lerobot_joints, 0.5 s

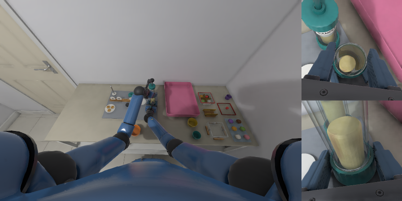R joints -33 20 50 -82 -39 -84, 656 -1 32, 93 -13 -35, -14 -99 1, 68. L joints -16 21 89 15 -69 159, 658 -3 164, 55 -40 -73, -59 -81 0, 52. Torso joints 718. Base. Camera 103 2 834, 58 2 -81, 3 -100 0
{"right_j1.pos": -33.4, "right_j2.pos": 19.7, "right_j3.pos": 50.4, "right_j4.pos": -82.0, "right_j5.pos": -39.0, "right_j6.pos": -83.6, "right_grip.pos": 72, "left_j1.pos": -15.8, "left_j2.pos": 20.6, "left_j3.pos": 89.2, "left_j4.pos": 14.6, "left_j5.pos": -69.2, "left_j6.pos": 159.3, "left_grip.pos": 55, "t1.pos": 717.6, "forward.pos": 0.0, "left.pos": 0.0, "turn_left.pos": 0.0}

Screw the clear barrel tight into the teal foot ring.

{"right_j1.pos": -33.3, "right_j2.pos": 19.6, "right_j3.pos": 50.4, "right_j4.pos": -82.0, "right_j5.pos": -38.7, "right_j6.pos": -83.2, "right_grip.pos": 62, "left_j1.pos": -16.3, "left_j2.pos": 22.8, "left_j3.pos": 87.1, "left_j4.pos": 12.9, "left_j5.pos": -73.3, "left_j6.pos": 160.8, "left_grip.pos": 72, "t1.pos": 717.6, "forward.pos": 0.1, "left.pos": 0.0, "turn_left.pos": 0.0}
